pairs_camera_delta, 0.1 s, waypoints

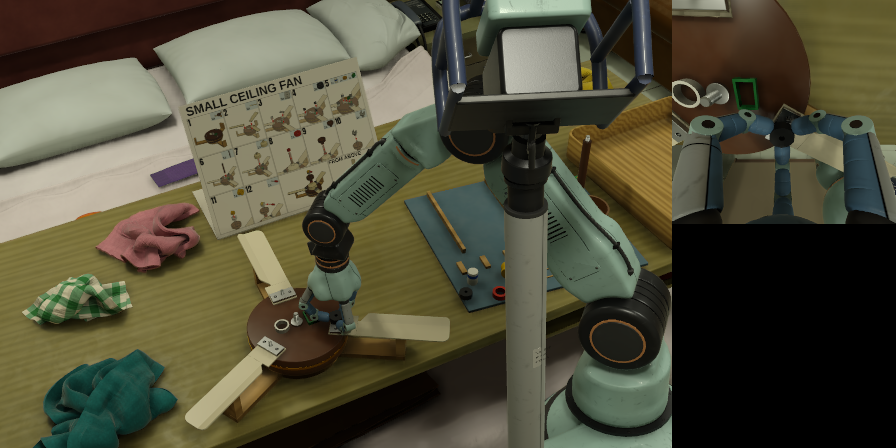R 3 180 1652, 6 76 65, 99 2 -11, 23, tips 0 -21 131, 16 8 132, -17 8 132. Base. Camera 1290, -6 -76 -65

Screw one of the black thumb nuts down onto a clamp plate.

position x=-2 y=-2 z=-1 rotation rx=-1.7 ry=-22.9 rz=-19.7 grip=+8 thumb thumb_x=+0 thumb_y=-5 thumb_z=+0 index index_x=+4 index_y=+2 index_z=+0 middle middle_x=-4 middle_y=+2 middle_z=+0 | base forward=+0 left=+0 turn_left=+0.0
